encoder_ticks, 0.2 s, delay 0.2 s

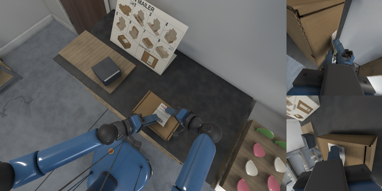R joints -6 10 78 45 -79 1, 519 -12 90, 10 70 -70, 4 -71 -71, 0. L joints -27 -23 103 19 -12 82, 433 20 121, 80 -48 -36, 41 -1 91, 16. Torso joints 848. Base. Camera 310 27 726, 28 16 -95, 62 -78 5
1976,2167,2937,2556,1153,2065,0,1743,1781,3225,2264,1911,2977,16,848,0,0,2048

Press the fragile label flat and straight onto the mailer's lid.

1975,2166,2937,2554,1155,2065,0,1746,1753,3253,2278,1910,2963,16,847,0,0,2048
